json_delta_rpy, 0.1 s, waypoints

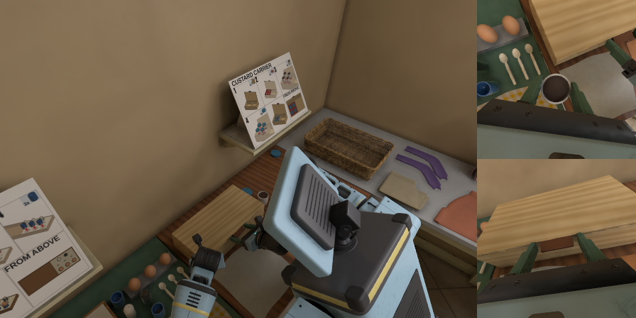R 514 11 92, 88 1 -47, 1 -100 0, 77. L 477 232 150, 35 -24 -90, -57 -82 0, 52. Base. Camera 15 581 1141, 51 -57 -65, -75 -67 0

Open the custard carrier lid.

{"right": {"position": {"x": -0.6, "y": -0.1, "z": 0.6}, "grip": 0.65}, "left": {"position": {"x": -0.1, "y": 0.0, "z": 0.5}, "grip": 0.43}, "base": {"forward": -0.2, "left": 0.1, "turn_left": 0.0}}
